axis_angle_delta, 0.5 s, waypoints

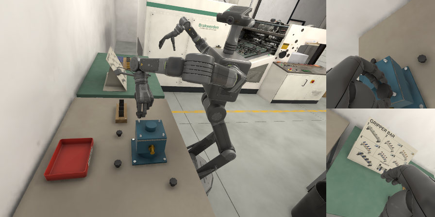R 332 -386 365, 0 0 -100, 100 0 0, 96, tips 15 -12 123, 21 106 124, 4 106 125, -13 107 122, -28 104 102. L 442 338 210, 0 0 -100, 38 -92 0, 24, tips 14 -25 124, 24 -64 126, 6 -64 125, -10 -43 56, -22 -42 51. Base. Camera 373 945 641, -5 -84 -54, -99 -2 13

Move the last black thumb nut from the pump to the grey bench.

right position: 0.1 0.0 0.0; rotation: -0.99 0.03 -0.10 0.1
left position: -0.7 1.1 1.0; rotation: 0.02 0.06 -1.00 3.3; gripper: 0.9; thumb: 0.1 -1.5 -0.3; index: -0.1 0.8 -0.2; middle: 0.0 0.7 -0.2; ring: 0.0 0.0 0.0; little: 0.0 0.0 0.0
base: 0.0 0.0 0.0
